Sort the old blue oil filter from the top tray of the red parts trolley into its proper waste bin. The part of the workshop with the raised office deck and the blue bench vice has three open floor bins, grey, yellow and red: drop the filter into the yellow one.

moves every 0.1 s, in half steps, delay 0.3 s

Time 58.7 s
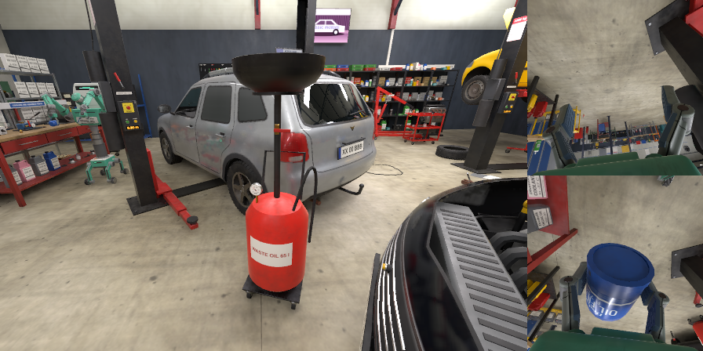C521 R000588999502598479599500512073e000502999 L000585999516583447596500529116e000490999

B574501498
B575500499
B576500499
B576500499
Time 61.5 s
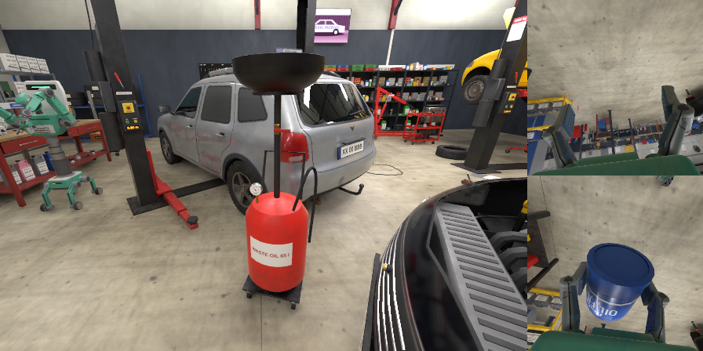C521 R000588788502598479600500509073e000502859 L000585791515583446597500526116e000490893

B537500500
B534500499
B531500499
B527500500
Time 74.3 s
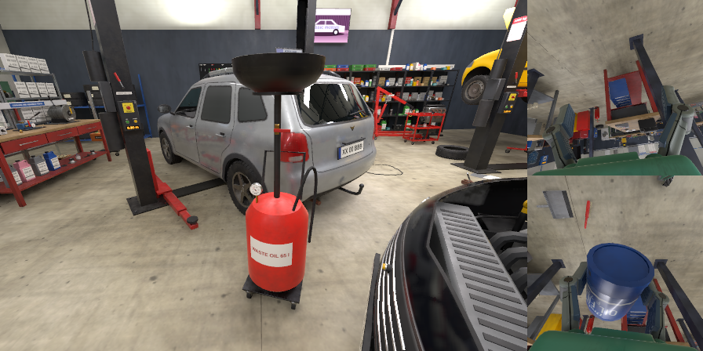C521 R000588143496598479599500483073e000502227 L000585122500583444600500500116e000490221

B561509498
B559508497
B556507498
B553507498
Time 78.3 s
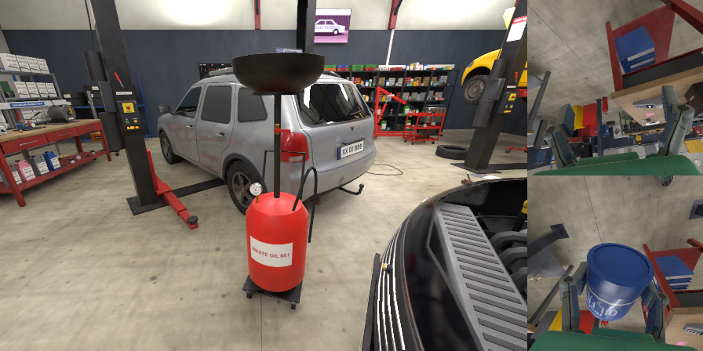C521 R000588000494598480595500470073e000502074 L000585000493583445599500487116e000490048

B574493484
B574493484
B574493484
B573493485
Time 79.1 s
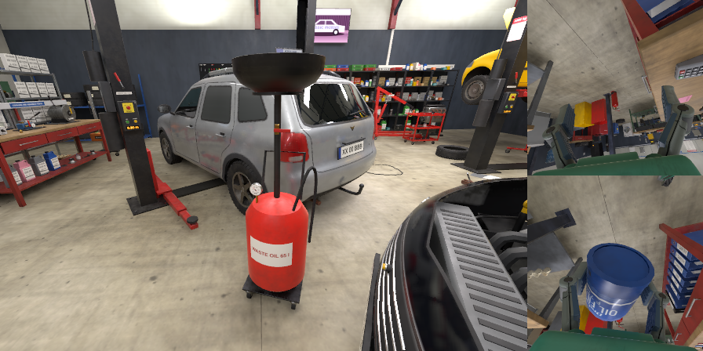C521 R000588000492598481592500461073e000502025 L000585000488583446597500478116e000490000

B564494486
B562494487
B559494488
B555495488
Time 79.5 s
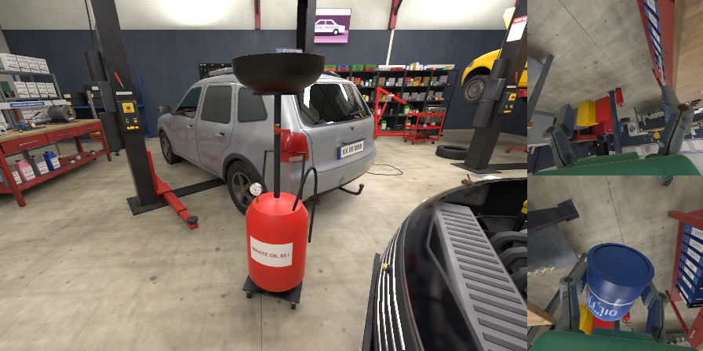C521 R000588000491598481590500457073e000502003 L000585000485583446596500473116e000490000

B552496489
B548496490
B543496491
B538497492
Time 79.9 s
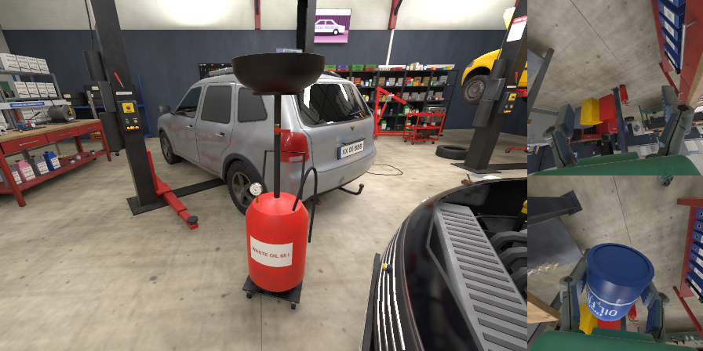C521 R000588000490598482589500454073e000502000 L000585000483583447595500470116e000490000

B534497493
B529497494
B524498495
B519499496
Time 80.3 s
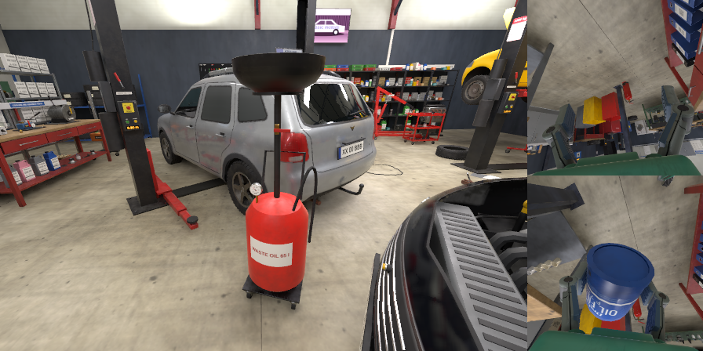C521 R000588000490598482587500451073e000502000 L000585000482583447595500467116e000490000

B514499497
B508499498
hold
hold
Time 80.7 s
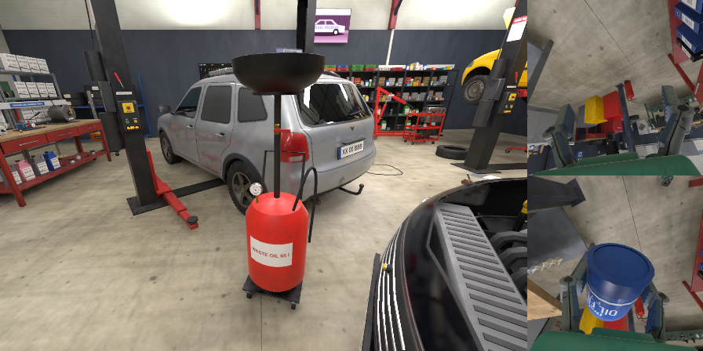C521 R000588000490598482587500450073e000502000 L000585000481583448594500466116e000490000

hold
hold
hold
hold
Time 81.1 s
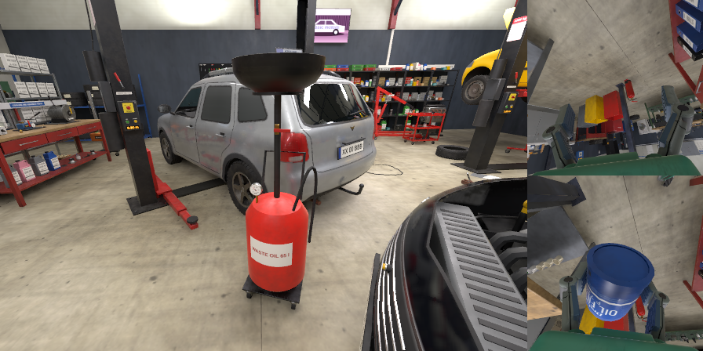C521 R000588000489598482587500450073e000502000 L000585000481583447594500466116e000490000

hold
hold
B504500500
B510500501
B517500502
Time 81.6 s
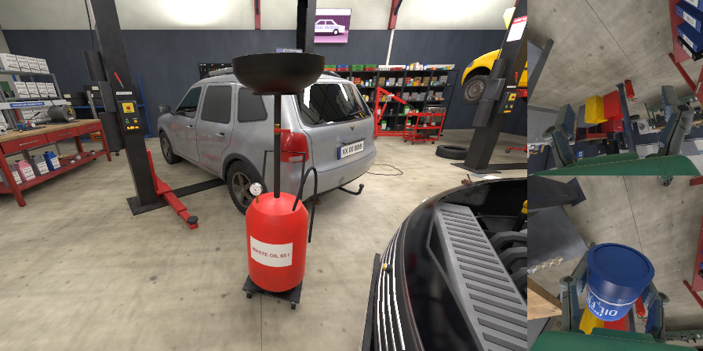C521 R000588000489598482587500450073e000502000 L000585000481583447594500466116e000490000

B523500503
B530501504
B536501505
B542500505
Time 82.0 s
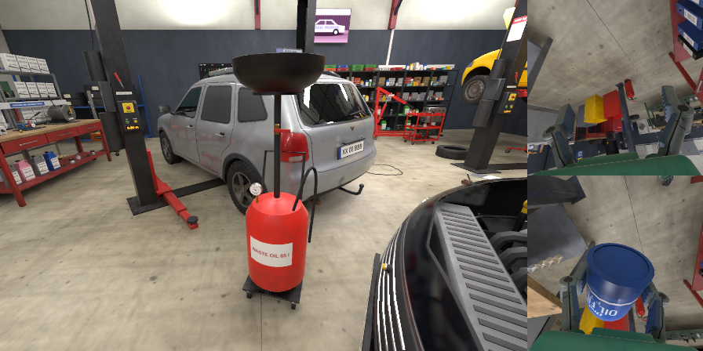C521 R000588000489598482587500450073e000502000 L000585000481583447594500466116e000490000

B547500505
B552501506
B556501507
B560501508
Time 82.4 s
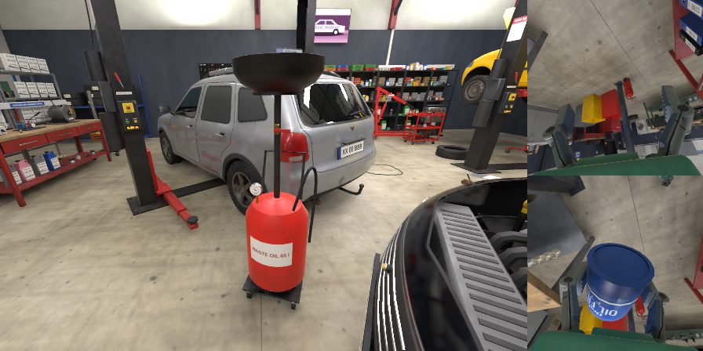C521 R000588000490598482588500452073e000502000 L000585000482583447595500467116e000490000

B564501508
B567501508
B569501508
B571501509
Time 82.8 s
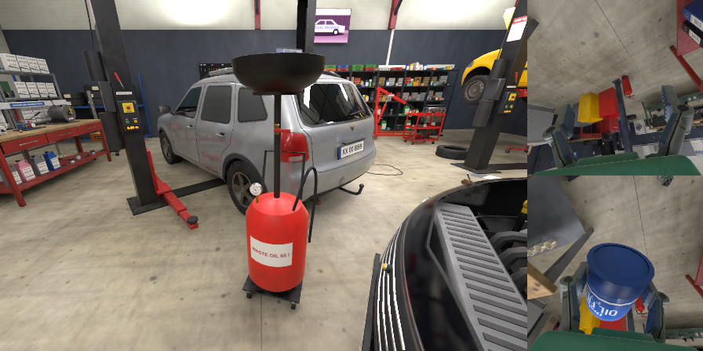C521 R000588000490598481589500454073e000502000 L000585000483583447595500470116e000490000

B572501509
B572501509
B572501509
B572501509
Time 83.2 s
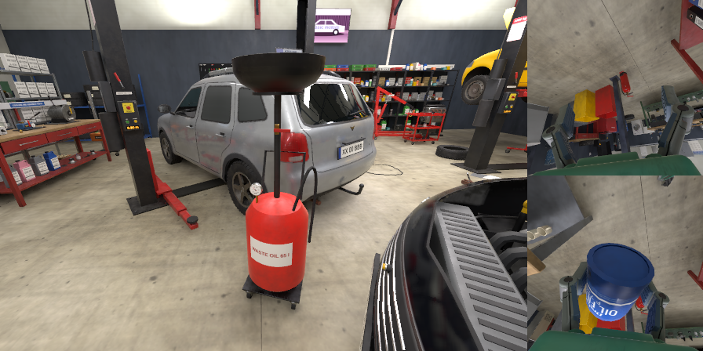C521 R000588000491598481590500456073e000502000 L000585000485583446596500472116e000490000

B570501508
B568501508
B567501508
B563501508
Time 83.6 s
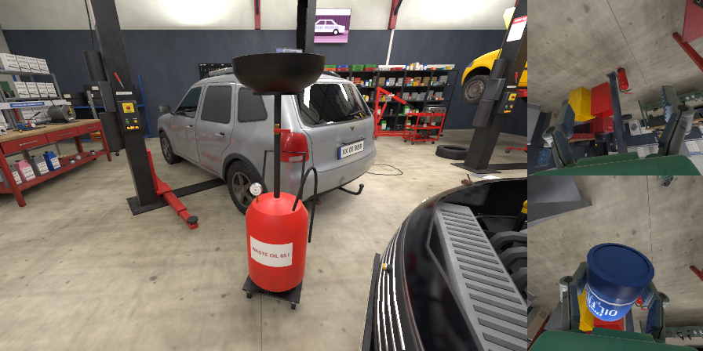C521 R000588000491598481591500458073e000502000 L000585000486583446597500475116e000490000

B559501507
B555501507
B551500506
B546500505
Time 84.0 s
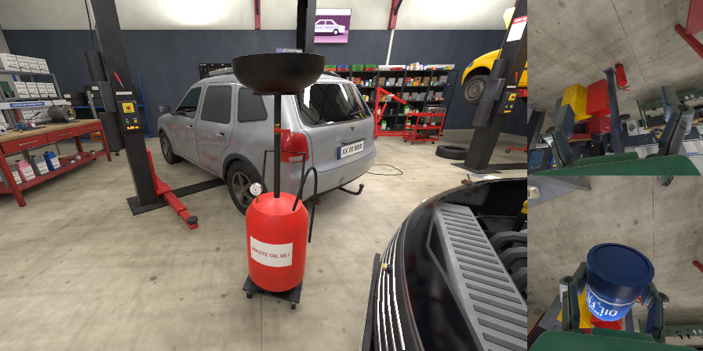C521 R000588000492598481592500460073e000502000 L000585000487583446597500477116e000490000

B540501505
B534501504
B528500504
B522500503
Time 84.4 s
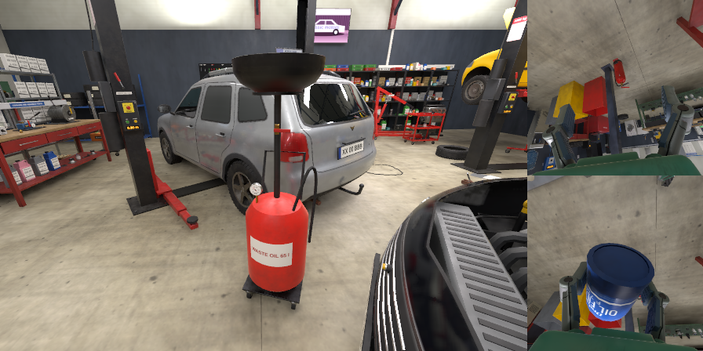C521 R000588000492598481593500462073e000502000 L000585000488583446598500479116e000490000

B515500502
B509500501
hold
B504500499
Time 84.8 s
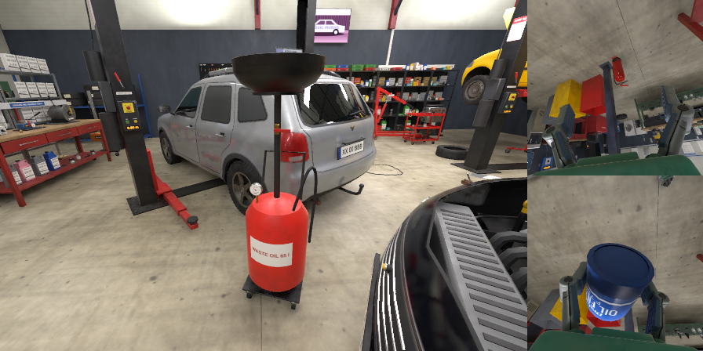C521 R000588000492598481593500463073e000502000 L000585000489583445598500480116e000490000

B509500497
B516499495
B522499493
B528499492
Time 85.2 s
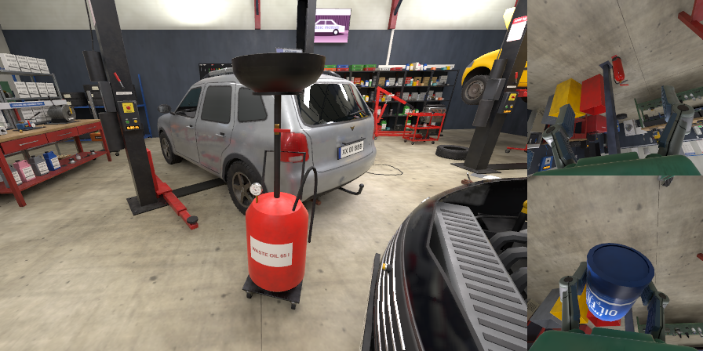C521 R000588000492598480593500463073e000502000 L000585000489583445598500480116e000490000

B533499490
B538498489
B543498487
B548497486
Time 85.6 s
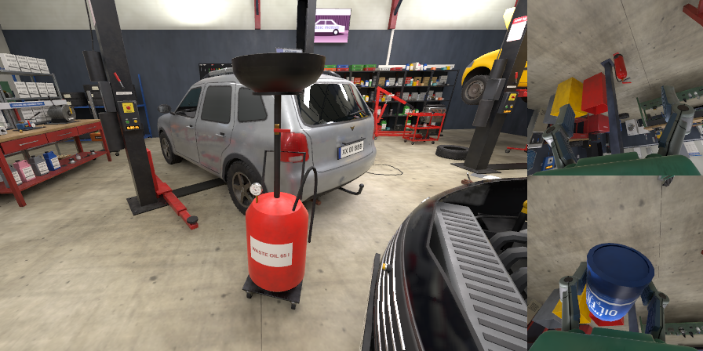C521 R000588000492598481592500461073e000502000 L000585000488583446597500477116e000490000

B552497484
B556497483
B560497482
B563497481
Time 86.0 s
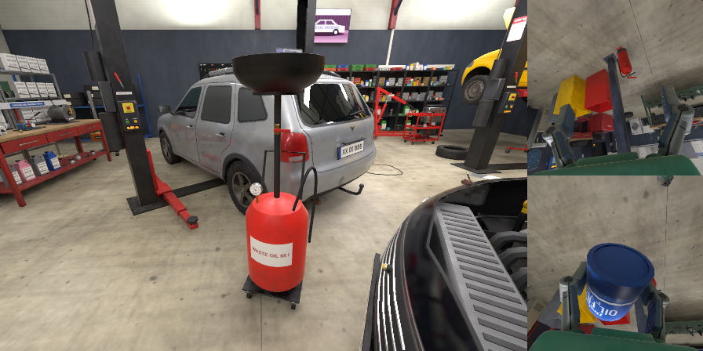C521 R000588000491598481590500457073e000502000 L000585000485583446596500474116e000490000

B565497481
B568496480
B570496479
B572496478
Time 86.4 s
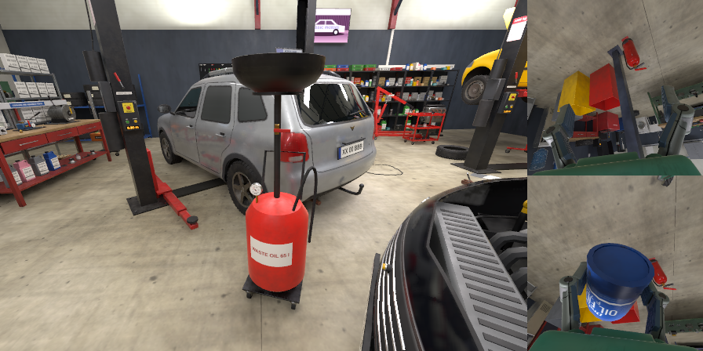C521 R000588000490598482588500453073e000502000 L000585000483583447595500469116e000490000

B574496478
B574496478
B574496478
B573496479
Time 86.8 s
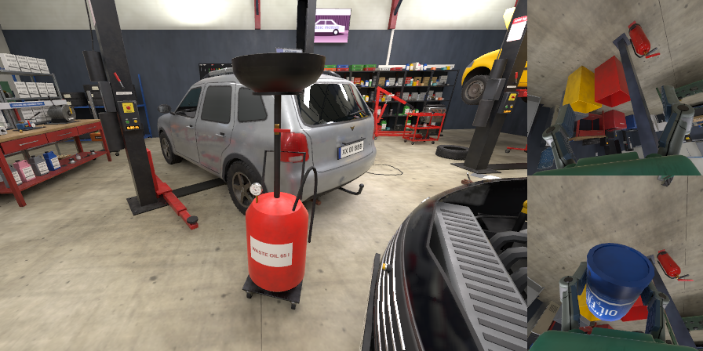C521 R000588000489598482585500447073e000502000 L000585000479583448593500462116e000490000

B572496479
B571496479
B569496479
B567496480
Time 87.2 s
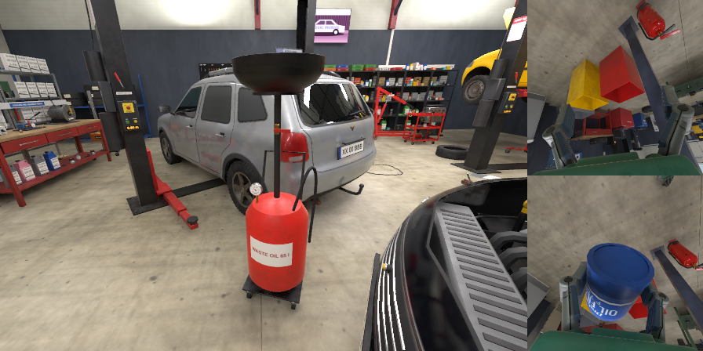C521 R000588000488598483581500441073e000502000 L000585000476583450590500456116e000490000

B563496481
B561497482
B558497483
B553497484
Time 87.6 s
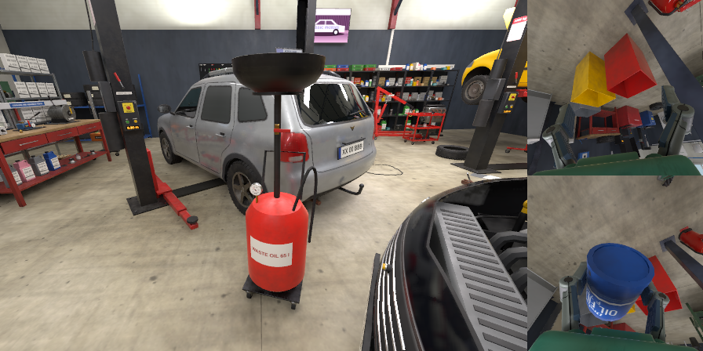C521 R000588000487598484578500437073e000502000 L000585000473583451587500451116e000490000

B549497485
B545498486
B540498488
B534498490
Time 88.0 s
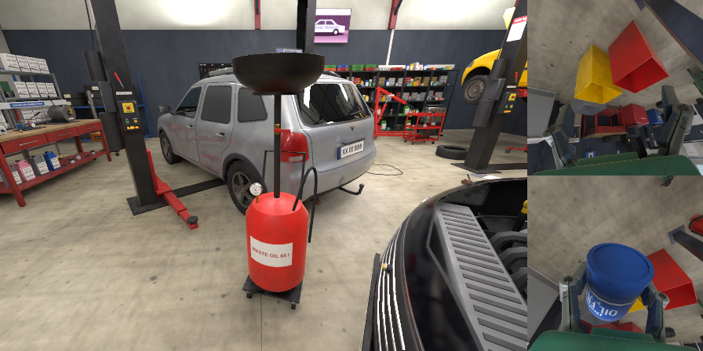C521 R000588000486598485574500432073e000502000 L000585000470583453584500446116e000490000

B529499491
B524499493
B518499495
B512499496
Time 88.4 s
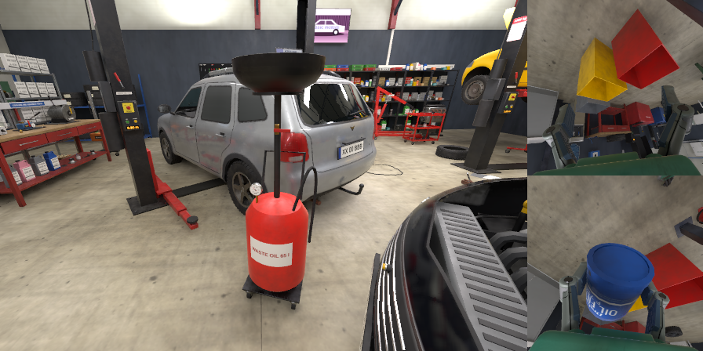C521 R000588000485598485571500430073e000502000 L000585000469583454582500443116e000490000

B507500498
B504499501
B505497504
B510493508
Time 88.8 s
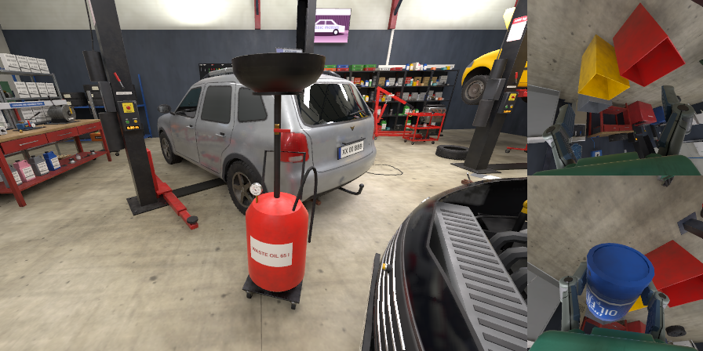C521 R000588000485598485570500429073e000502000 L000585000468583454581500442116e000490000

B517488514
B524484519
B530481522
B535478526
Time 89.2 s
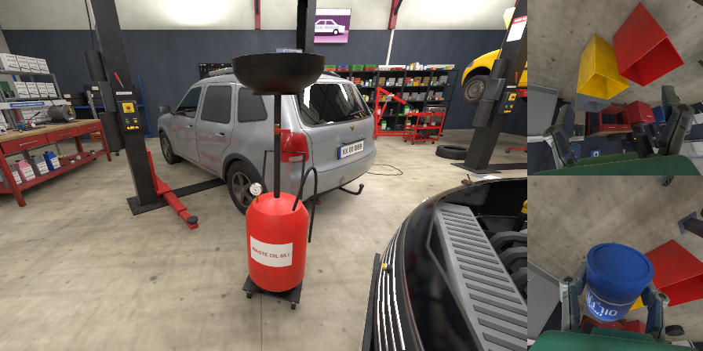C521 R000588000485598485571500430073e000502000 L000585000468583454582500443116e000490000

B540474530
B544472534
B549470537
B552468540
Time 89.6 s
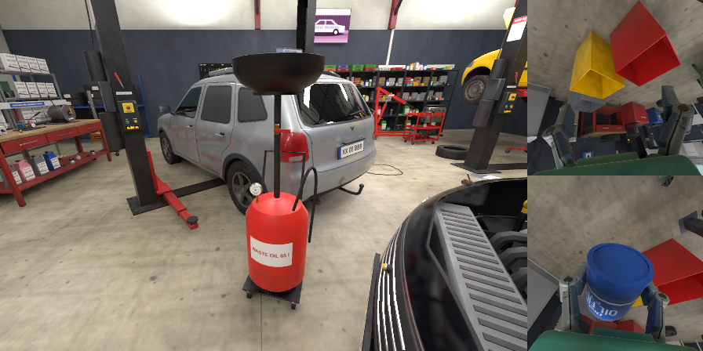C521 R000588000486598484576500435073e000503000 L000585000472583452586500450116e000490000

B555466542
B558465544
B560464545
B561463546
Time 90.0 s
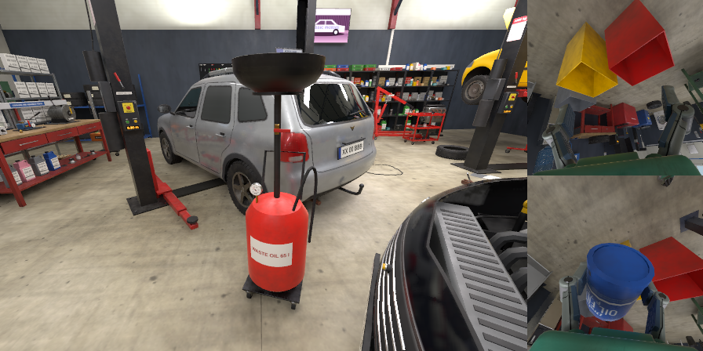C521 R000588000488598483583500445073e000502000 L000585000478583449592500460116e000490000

B561462546
B561462546
B560463546
B559464545
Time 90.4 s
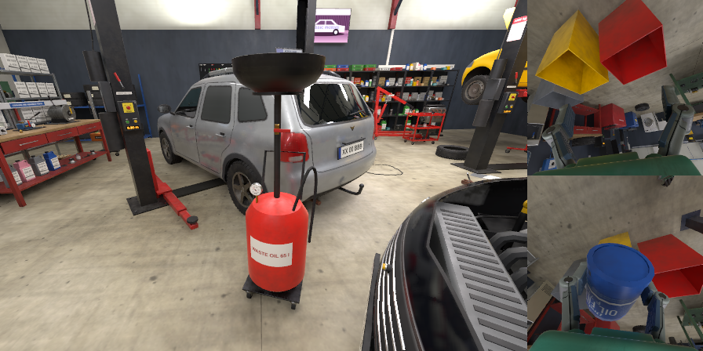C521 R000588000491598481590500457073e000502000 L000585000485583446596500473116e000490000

B557465543
B555466542
B551468540
B547470536
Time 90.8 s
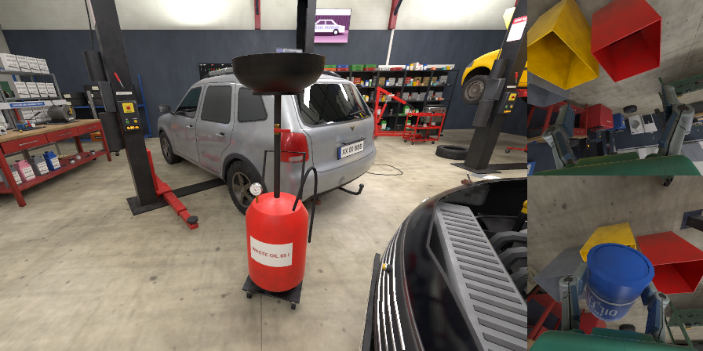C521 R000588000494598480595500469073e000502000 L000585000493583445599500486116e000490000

B543473533
B539476530
B534479526
B528482521
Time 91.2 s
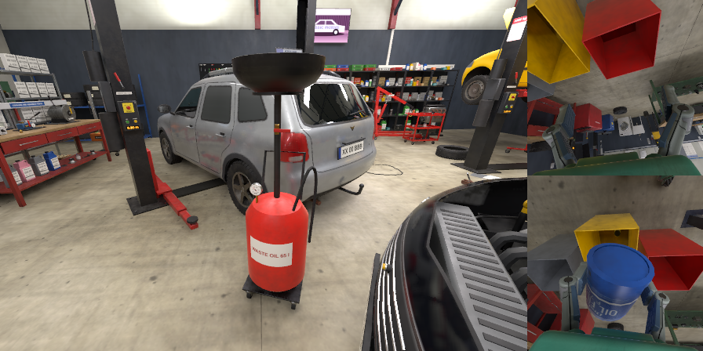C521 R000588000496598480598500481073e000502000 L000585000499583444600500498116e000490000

B522485517
B516489513
B510493508
hold
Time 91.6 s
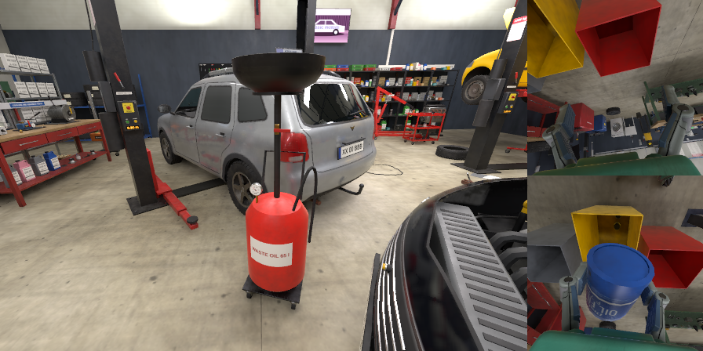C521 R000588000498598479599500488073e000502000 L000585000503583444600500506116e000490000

hold
hold
hold
hold
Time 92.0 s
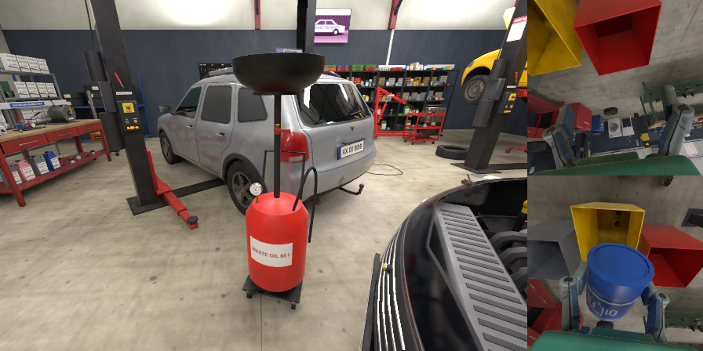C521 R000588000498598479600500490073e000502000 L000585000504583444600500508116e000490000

hold
hold
hold
hold
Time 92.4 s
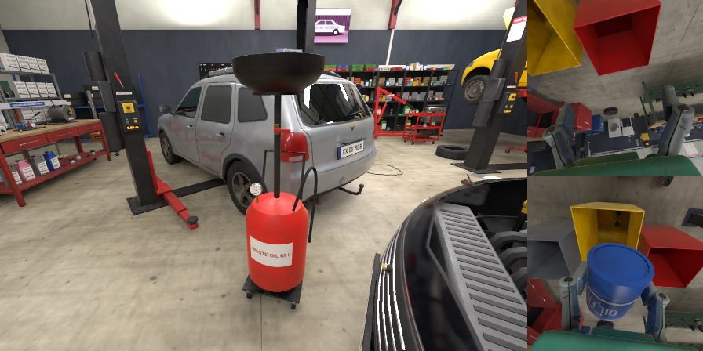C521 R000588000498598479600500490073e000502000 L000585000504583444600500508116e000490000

R497516492
R492538481496498501500
R487562468494496499500
R485576461493494500500
R482586457493494500500e504550446
